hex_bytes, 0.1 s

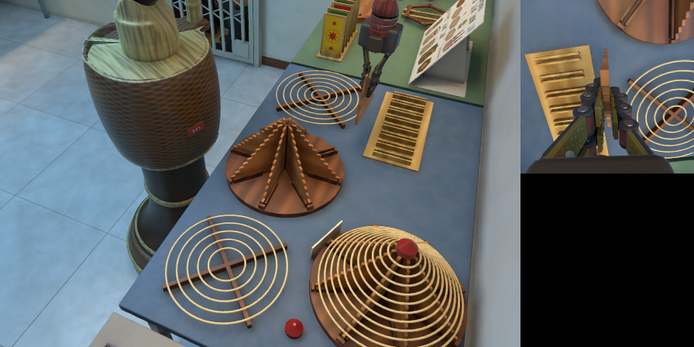R 291 624 900, 0 100 0, -87 0 49, 5. Base. Camera 825, 0 73 68, 100 0 0

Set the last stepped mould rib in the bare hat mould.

91484780B7F87FB9BEFFE800800800
